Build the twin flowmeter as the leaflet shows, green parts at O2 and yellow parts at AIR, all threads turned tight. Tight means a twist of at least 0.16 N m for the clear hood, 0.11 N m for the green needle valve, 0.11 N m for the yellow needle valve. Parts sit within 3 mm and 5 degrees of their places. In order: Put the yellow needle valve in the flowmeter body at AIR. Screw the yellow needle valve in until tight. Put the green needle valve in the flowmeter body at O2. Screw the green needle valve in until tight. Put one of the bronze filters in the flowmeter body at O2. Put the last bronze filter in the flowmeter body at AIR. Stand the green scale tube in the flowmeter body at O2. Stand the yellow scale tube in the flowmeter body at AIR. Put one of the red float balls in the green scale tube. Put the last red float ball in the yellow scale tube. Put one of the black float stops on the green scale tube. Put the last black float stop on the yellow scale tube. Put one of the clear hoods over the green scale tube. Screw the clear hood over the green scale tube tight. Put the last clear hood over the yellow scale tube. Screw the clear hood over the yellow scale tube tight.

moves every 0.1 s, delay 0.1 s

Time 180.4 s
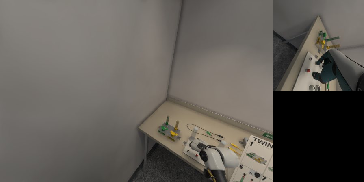C529 R594664342537589528441500580016t515525625i515569626m506543574r490540566l479539560e572635236

hold
R499500500
hold
hold
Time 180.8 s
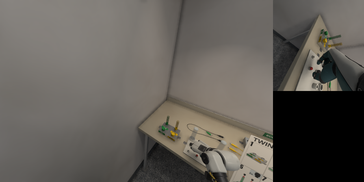C529 R595666341537589528441500581016t515525625i515569626m506543574r490540566l479539560e572635235

hold
hold
hold
R499498501
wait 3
R499503499
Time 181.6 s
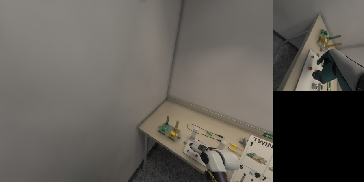C529 R595666342537589528441500580016t515525625i515569626m506543574r490540566l479539560e572635236

R500508499
R500511500
R500512501500501500500
R500510501
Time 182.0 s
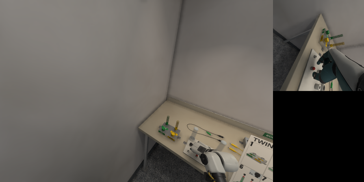C529 R596671342537589527441500581016t515525625i515569626m506543574r490540566l479539560e571636236

R500507501
hold
hold
hold
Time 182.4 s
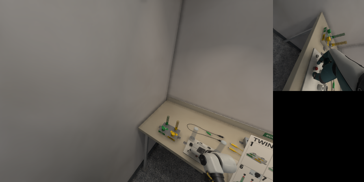C529 R596673342537589527441500581016t515525625i515569626m506543574r490540566l479539560e570636236

R499499499t500506500i500494500
hold
Rt500506500i500494500
Rt499505500i500494500
Rt499505500i500494500
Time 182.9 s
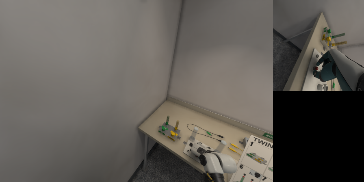C529 R596673342537589527441500581006t515532625i515562626m506543574r490540566l479539560e570636236

Rt500505500i501494500
Ri501494500
Rt501504499i501496499
Rt501506498i501495498m500500498r500500498l500501498
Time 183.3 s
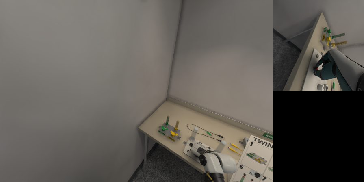C529 R596673342537589527441500581001t515534625i516558627m506543574r490540566l479539560e570636236

Rm500500497r500500497l500500497
Rt500505498m500500497
Rm500500497r500500497l500500498
hold
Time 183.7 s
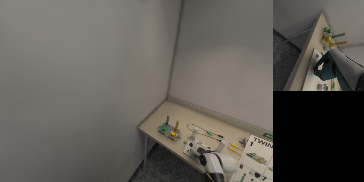C529 R596673342537589527441500581001t515535624i516558626m506544571r490540563l479539557e570636236

hold
Rm500500498r500501499l500501499
hold
R499496500
R499491500
